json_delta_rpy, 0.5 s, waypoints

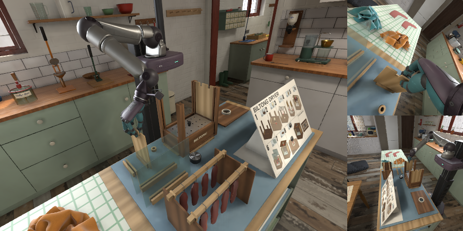R 395 -367 183, 0 0 -100, -1 -100 0, 0, tips 15 37 124, 25 51 126, 5 52 124, -10 40 65, -21 39 59. Base. Camera 956 -596 597, -68 53 -51, 65 76 -8

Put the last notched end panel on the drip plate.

{"arm": {"position": {"x": 0.0, "y": -0.8, "z": 46.2}, "grip": 0.01, "thumb": {"thumb_x": 6.0, "thumb_y": 41.4, "thumb_z": -24.9}, "index": {"index_x": -7.6, "index_y": -22.5, "index_z": -12.0}, "middle": {"middle_x": -1.0, "middle_y": -18.0, "middle_z": -11.5}, "ring": {"ring_x": 0.1, "ring_y": -0.2, "ring_z": -5.6}, "little": {"little_x": 1.3, "little_y": 0.0, "little_z": -3.8}}, "base": {"forward": -0.2, "left": -0.5, "turn_left": 0.0}}
